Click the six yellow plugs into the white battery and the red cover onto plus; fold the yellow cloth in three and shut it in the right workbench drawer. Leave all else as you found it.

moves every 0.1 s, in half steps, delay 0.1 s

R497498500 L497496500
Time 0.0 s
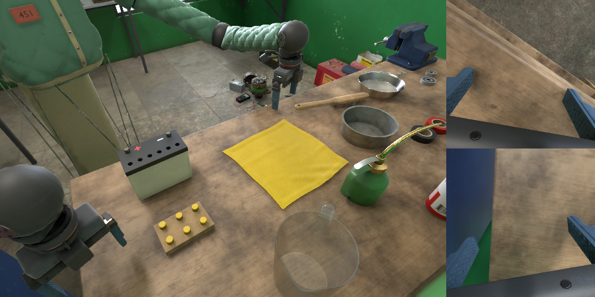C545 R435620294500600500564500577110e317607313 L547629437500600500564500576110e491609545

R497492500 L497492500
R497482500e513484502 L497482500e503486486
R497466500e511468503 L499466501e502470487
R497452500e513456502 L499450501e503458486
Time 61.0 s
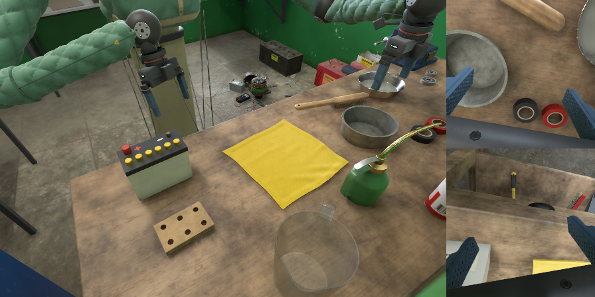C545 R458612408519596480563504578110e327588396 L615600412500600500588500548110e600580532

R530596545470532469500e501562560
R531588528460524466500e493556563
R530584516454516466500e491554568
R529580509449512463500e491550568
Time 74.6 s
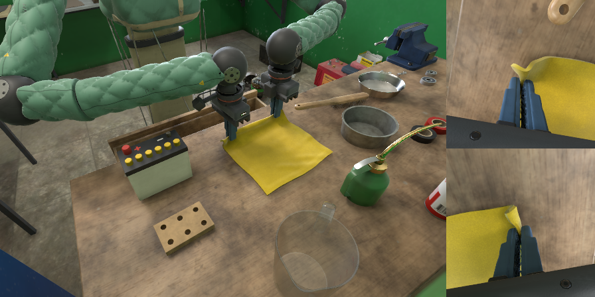C545 R500624386500600500442500581004e374578376 L535624410500600500559500419004e598579519

hold
hold
R497498503
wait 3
R508486488516500509500 L507486490514500508500
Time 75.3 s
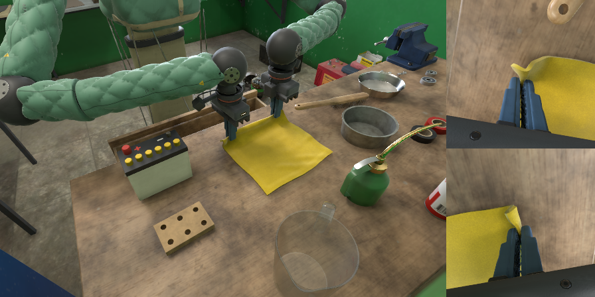C545 R500625386500600500442500581004e374578376 L535624410500600500559500419004e598579519

R519474473528500520500 L518476475528500520500
R530478459536500527500e584470484 L529480461536500527500e487482428
R535494452536500527500e591450478 L532496455536500527500e495462421
R532506453529500522500e586438476 L531506457530500520500e499448420
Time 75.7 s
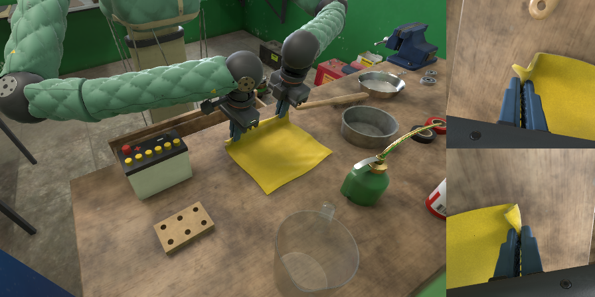C545 R504622381488598517443479579004e384575374 L539622405488598517557521421004e597577511

R527512460523500517500e578438479 L528510462523500517500e490462430
R520518470518500513500e570454490 L522518471518500513500e482488443
R516520474514500508520e561480502 L514520478513500510520e479492449
R507514485 L508510488e486492463
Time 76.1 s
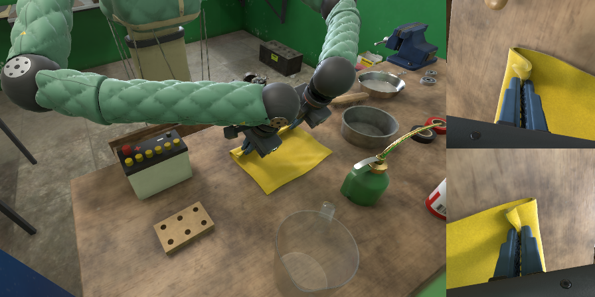C545 R511625372474590536447456573004e399562369 L546625396475590535553544427004e596569499

L502502496502500501500
R497498501500500500500 L496498500
hold
hold
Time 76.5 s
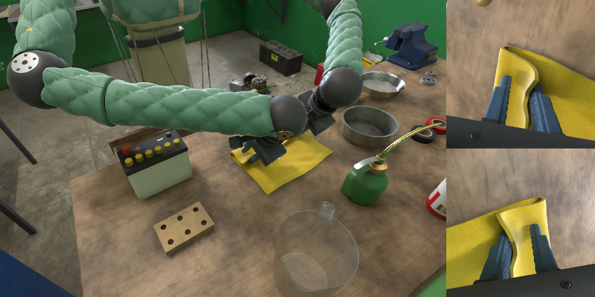C545 R512627369473588538448453571024e402562369 L547627395472588538551547428024e595568496

R500496500 L501496498
R508488488496500498500 L508488486497500497500
R519478473494500495512 L517480473494500495512
R528470458483500488500 L527470460483500488500
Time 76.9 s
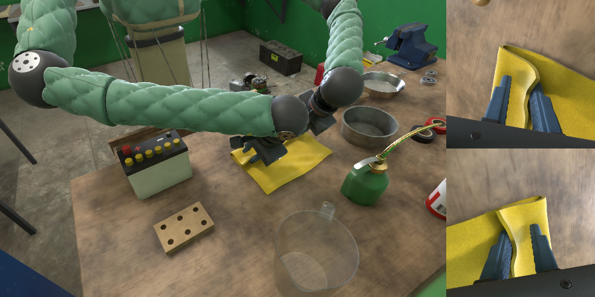C545 R513627368473589538448454572024e403561369 L548626394473589538552546428024e595567495

R534468450472500480500 L536466450472500479500
R538464445462500472500 L541464444462500472500
R539462443458500467500 L539462443457500469500
R532468453464500473500e495478491 L530468454463500474500
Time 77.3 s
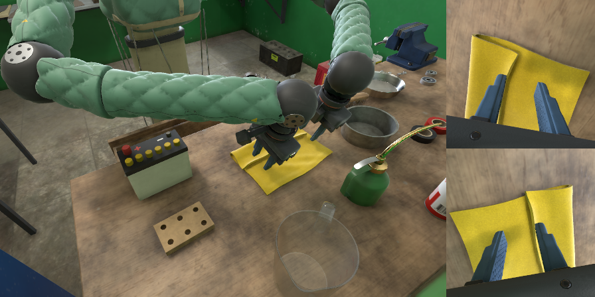C545 R520621358485597520443475578036e403556367 L556620383486597520556525421036e597562494

R521478468473500481500 L521478468473500481500
R510488483485500489500 L513488482485500489500
R503494495 L503494495
hold
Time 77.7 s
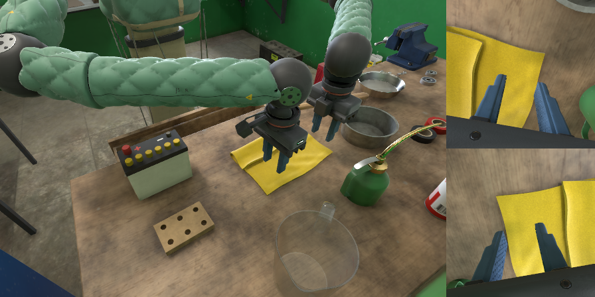C545 R526616350500600500441499581036e400552365 L561616375500600500558500419036e600559496

hold
hold
hold
R497496503
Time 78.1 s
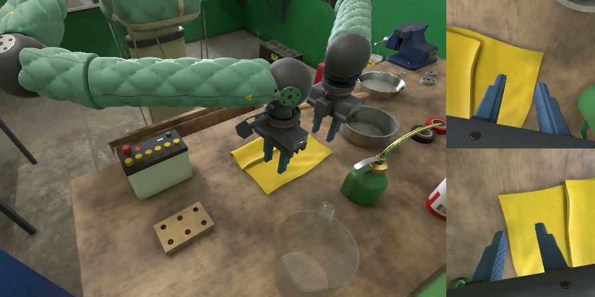C545 R526616350500600500441500581036e399552365 L561616375500600500558500419036e600559496

R497496503 L495496502
hold
hold
L497496501
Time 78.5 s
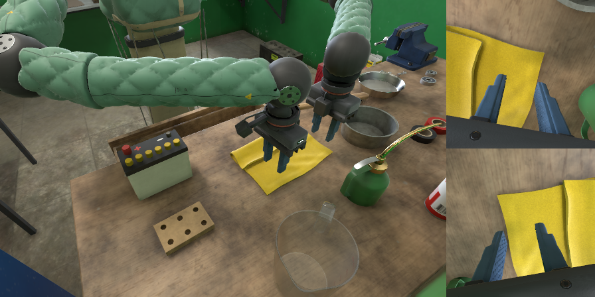C545 R526616350500600500441500581036e399552365 L561616376500600500558500419036e600559496

hold
R498508499500502500500 L499508497
R502530492500504500500 L501528487500502500500e485508475
R503548488500504500500 L504546482500504500500
R504554486500504500500 L507552479500506500500
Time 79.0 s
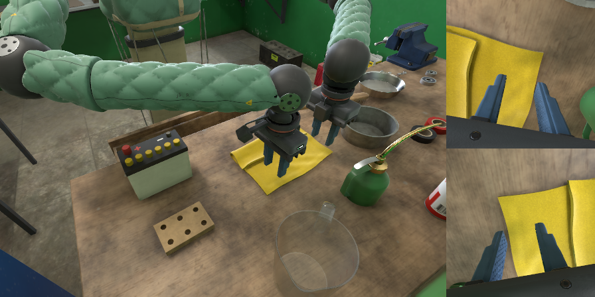C545 R526620349500600500443500582036e400553366 L561620374500600500557500418036e599559496

R502550490 L504550486
R500540496498502499500 L498540495
R497524503498502499491 L495528502499500497491
R492508507 L495510506
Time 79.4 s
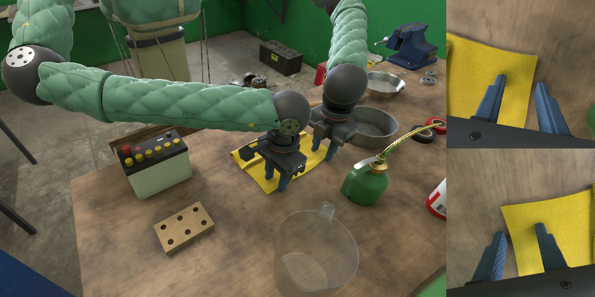C545 R527631347500600500444500583036e402558368 L562631371500600500556501417036e596563493

R491502509500500500482 L494500508500500500490
R491502509 L493500510500500500490
R495502506501500498491 L494500508500500500490
R494502508 L492500507500500500490
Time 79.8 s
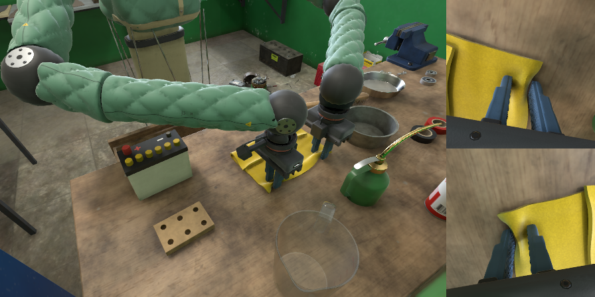C545 R526631349500600500445500583010e402559368 L561631373500600500556500417015e596564494

R491502509500500500500 L492500507500500500492
R491502509 L491500509500500500494
R492502507 L494500508
R493502506 L495500506
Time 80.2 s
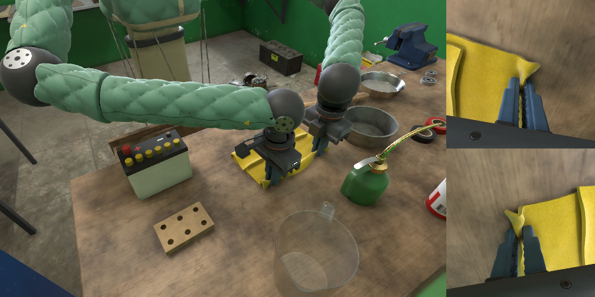C545 R525631350500600500445500583009e400559368 L560631374500600500556500417006e597564495

hold
R494500504 L497500503500500500490
R494494504e511496501 L496492505
R493482506 L495480506
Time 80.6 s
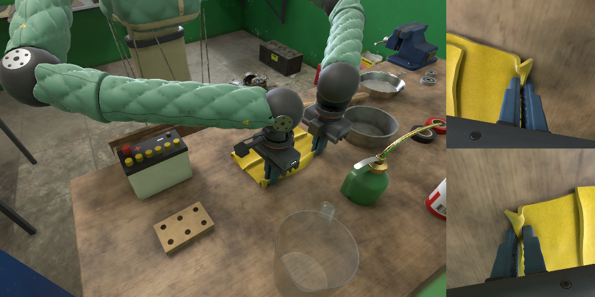C545 R525631351500600500445500583009e400559368 L560631374500600500556500417004e597564496

R491470509500500500495 L491470509
R490464513 L490464513
R491468511 L491468511
hold
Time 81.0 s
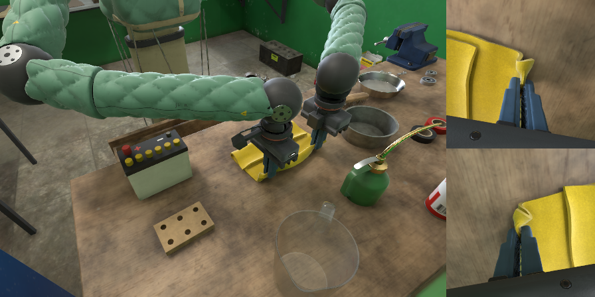C545 R524625352500600500445500583004e398557367 L559625376500600500556500417004e598563497

L497494501
hold
R497498501
hold
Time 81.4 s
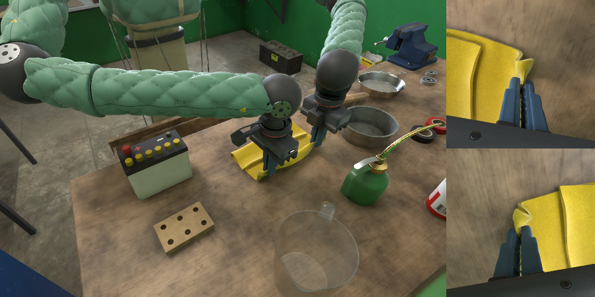C545 R524625353500600500445500583004e398556367 L559625376500600500556500417004e599562497

hold
R490480513490500493500 L489480515491500491500
R479466526480500486500 L479466528481500485500
R468464540473500481500 L468464540473500481500
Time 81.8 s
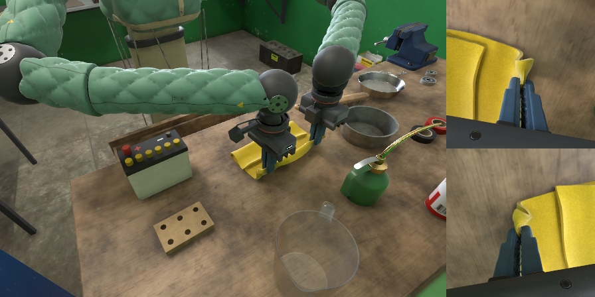C545 R523623354503600495445506583004e395556366 L558622378504600495556494417004e599562499

R463472551470500480500 L464472550470500480500e520500549
R461490557472498480500 L462490555472500480500e516504547
R462504555473498481500 L460504554473500481500
R465518548479500484500 L465518548478500486500
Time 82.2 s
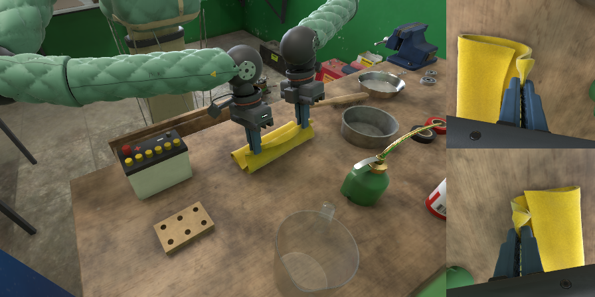C545 R516618364516596476447528580004e382556365 L551618387516596477554472420004e605561510

R470524541483500488500 L470524541482500487500
R475526535486500492500e481520509 L473526534486500492500
R478524529488500492520 L478524529488500492520
R485514519494500495500 L487514518
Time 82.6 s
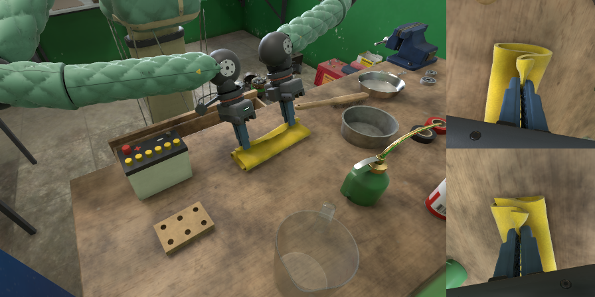C545 R509624374525589463450545574004e373561367 L544624397525589463550455426004e605565518

R493506510 L494504508
hold
R497496503 L497496503
R487486514504500502500 L488488517502500501500
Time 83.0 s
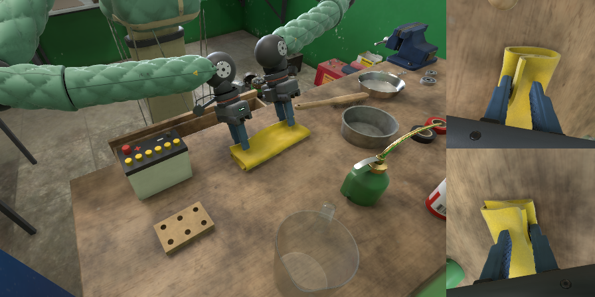C545 R508625375526588461451547573024e372562368 L543625399526588461550453427024e605567520

R479476528507504503500 L480476528506498505500
R477462522518514508500 L485462528515486516500
R481452509532528512500 L495452520521472525500
R490458493535542510500 L508458506522458530500
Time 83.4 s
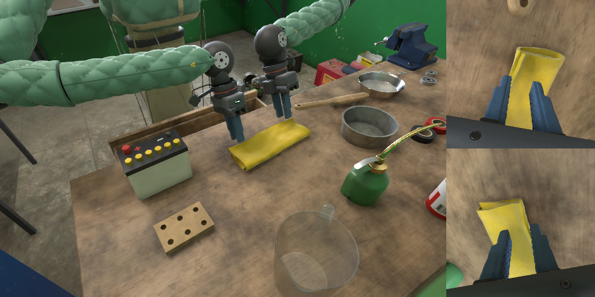C545 R505619379520593468455537581024e371561368 L541619404522593469558463427024e606566521

R496470485532552506522 L513468495518448528522
R499480482527558504500e527512504 L515478491514442522500
R501486483521562503500e526514505 L512486492510438518500e485514475
R502492486515562500500e526522510 L510492492505438513500
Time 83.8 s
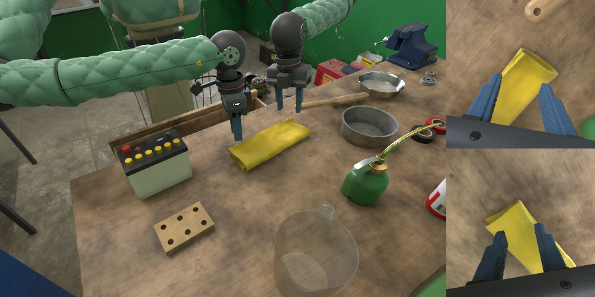C545 R504614376508599485489516598045e374562368 L544614403512599487587484453046e604567517

R504496486512564499500e525526512 L509496491504436511500
R504500486509564500500 L509500491504438511500
R506500487509562500500 L510500487503438508500
R507502485509562500500 L508502486503436508500
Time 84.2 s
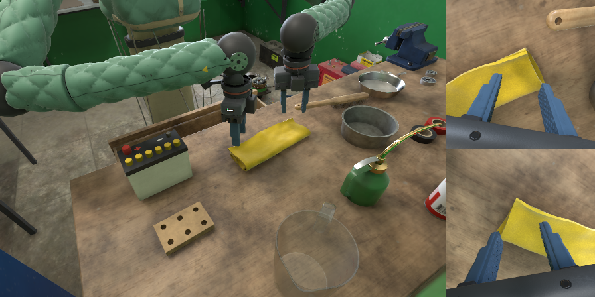C545 R506614373502600491535507593046e378566370 L547614400507600495600493497046e601571515

R507502485509564500500 L508502488503436508500
R504502486509560500500 L508500488501440507500
R505500489507556499500 L507500490501444507500
R503500493504540500500e516512508 L505500494502460505500
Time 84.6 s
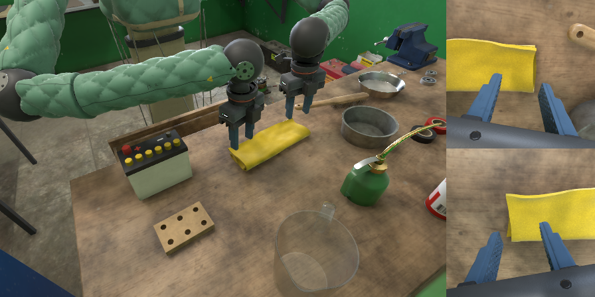C545 R507615369500600498573501568046e381572373 L549615397502600499591498542046e598576513

R502498496503524499500 L502498496501476503500
hold
R497498501500502500500 L497498501500498500500
hold
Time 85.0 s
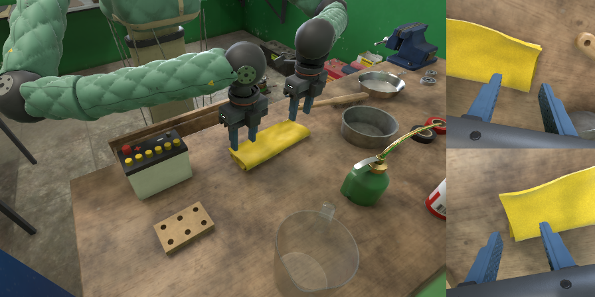C545 R508615368500600500583500556046e382574374 L550615397500600500583500556046e596579513

hold
hold
hold
L498496499
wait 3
R497514501503500493500 L498512504496498505500
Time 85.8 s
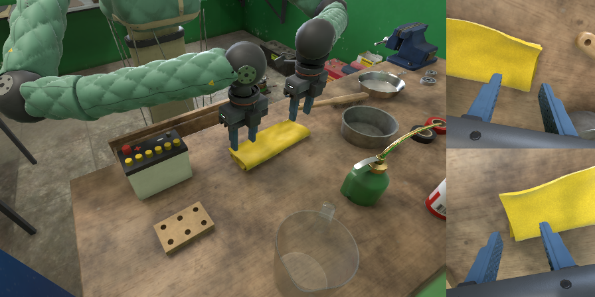C545 R508615368500600500583500556046e382574374 L550615396500600500583500555046e596579513

R497532503508500488500 L498528504494498508500e498512514
R495540502508500488500 L499540506492500512500
R497536501507500490500 L500544504490500513500
R497534503505500494500 L500540504
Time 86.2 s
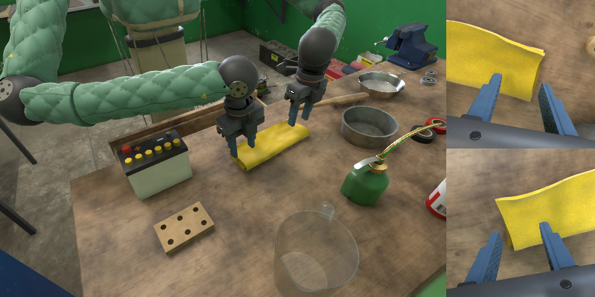C545 R508622369507600505583492556046e379578376 L550622397493600496583508556046e596581517

R497534501503500495500 L498532504496500505500
R497532501502500496500 L497528501
R497526501501500498490 L497524501500500500490
R501512503 L492514498
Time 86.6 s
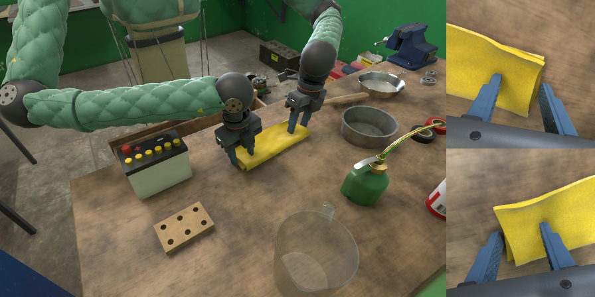C545 R508630369510599507582488555046e376582378 L550630397490599493582512556046e595584521

R504502506500500500490 L491502496500500500490
R504500506500500500490 L491500496500500500490
R506500507500500500490 L491500496501500498490
R506500507500500500490 L493500497501500498490
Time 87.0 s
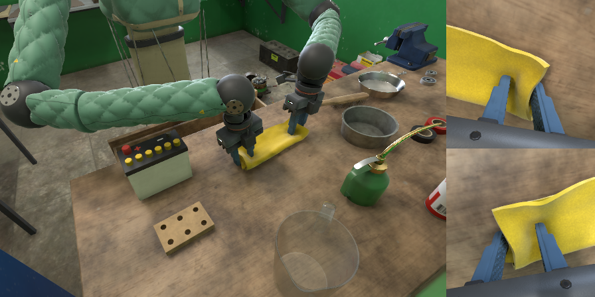C545 R509630370511599507582487555036e377583379 L549630396490599493582513556026e594585520

R506500507500500500490 L490500498500500500490
R506500507499500502490 L490500498500500500491
R507498508499500502490 L488500497501500498492
R505500504500500500492 L493502497501498498495
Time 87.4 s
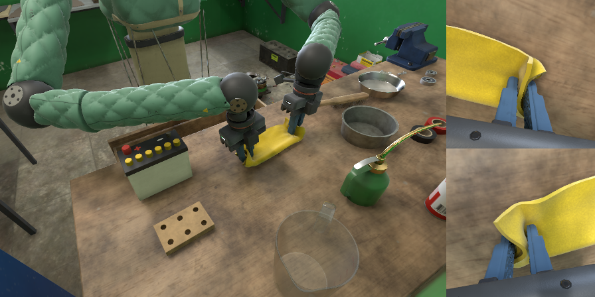C545 R511630371510599507582487555016e379583379 L547630395490599493582513555009e593585519

R501500503500500500492 L495502497500500500495
R499500502500500500494 L494502499500500500495
R499500502500500500495 L496500500
R497494503500500500495 L496492500
